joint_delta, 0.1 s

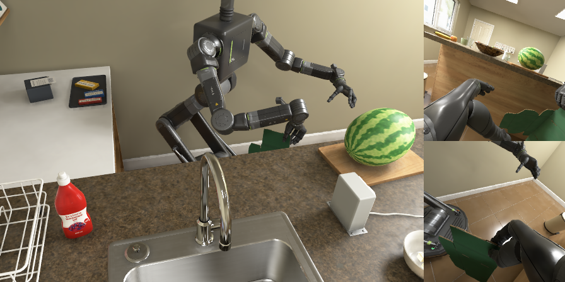R joints 46 28 -38 87 73 -98 -36, 440 -152 811, -29 -18 -94, 16 96 -23, 0, tips 15 39 124, 22 50 125, 5 51 125, -13 49 121, -28 49 110. L joints 32 36 -10 53 118 -70 -33, 546 299 825, -4 -90 -43, -95 17 -27, 96, tips 16 12 123, 21 -104 125, 4 -107 125, -13 -107 121, -28 -104 102. Torso joints 270. Base. Camera 857 -1435 1740, -43 68 -59, 84 54 2

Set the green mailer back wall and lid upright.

R505495505525529485472500t503534482i497477487m500498499r501494497l500500500 Lt500500500i500499500m500500500r500500500l500500500 B500500500
